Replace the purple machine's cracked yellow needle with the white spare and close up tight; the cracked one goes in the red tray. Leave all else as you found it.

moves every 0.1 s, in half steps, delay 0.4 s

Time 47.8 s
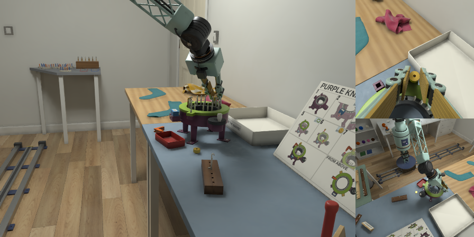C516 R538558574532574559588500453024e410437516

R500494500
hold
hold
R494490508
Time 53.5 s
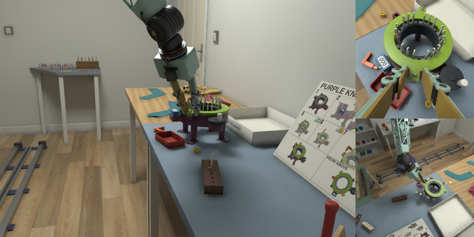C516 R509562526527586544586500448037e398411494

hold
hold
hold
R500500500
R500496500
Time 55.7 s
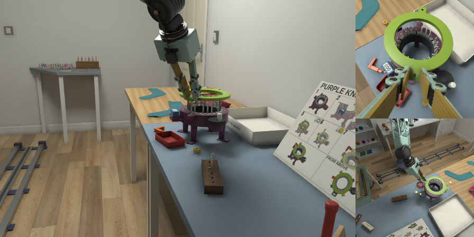C516 R509548526526586544586500448025e393403495

R523484393502522499500
R528498375502524499500
R528504373501524498500
R528512375499526498500
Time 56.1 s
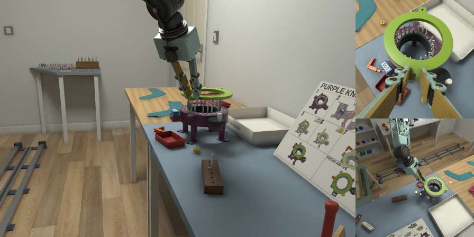C516 R510546521528586543583500445025e392402493

R528518375498526499500
R528524375498524499500
R528526375499524496500
R526530376499524496500
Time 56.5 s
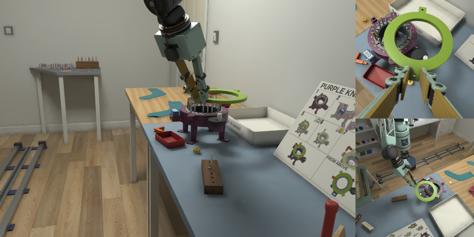C516 R516545494535586538572501430025e392404477

R527534378499524496500
R527540380498524499500
R528546381498524499500
R527550384497522497500
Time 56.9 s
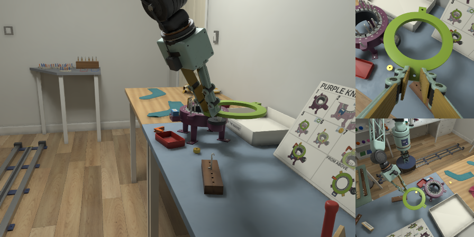C516 R521550468541586531559501419025e393411465

R526558388498522494500
R525568393499524496500
R523578402499524496500
R520592417497520497500
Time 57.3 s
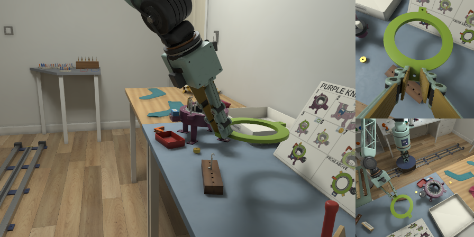C516 R526557446544586525547502412025e395420456

R515600437496518495500
R511592466
R505572488
R502540499
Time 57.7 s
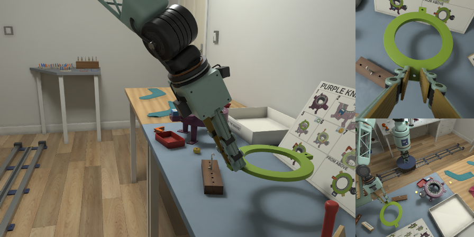C516 R531571423547586518532502405025e398435446

R501518502498502499512
hold
hold
hold
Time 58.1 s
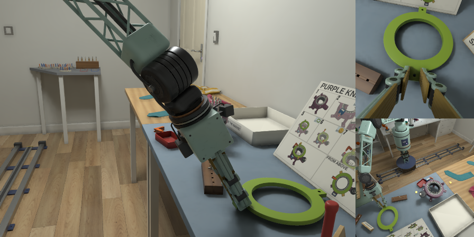C516 R533590414550586514525501403025e402451441

hold
hold
R501474502
R498448509500498500500
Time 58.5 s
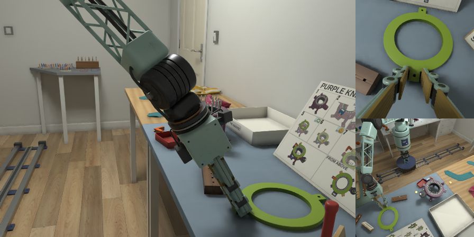C516 R533591414550586512524500403038e402451442

R493430540502488499500
R484438575502476499479
R481444608504470499500
R479444623504468499500
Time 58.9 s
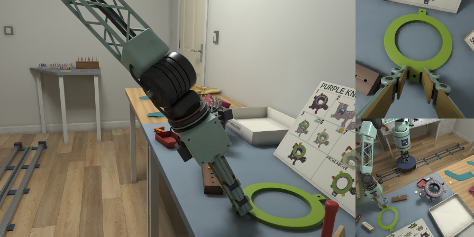C516 R533586415551585513525500403038e401447442

R478452631506466500500
R476458632506466500500
R476460632506468498500
R476462634506468498500
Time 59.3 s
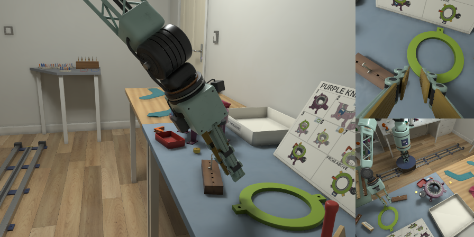C516 R530575431550584521539500408021e399436447

R477462636506468500500
R477464636506468500500
R475466636506466500500
R475468636506466500500
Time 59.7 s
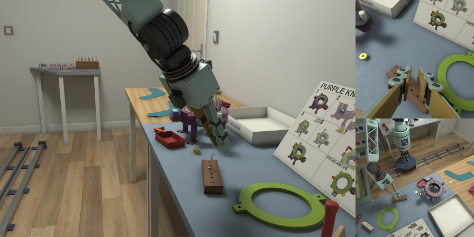C516 R525566458545583533558500419017e398425457

R477470636506468500500
R475470636508468498500
R475470636508468498500
R475472636506466498500
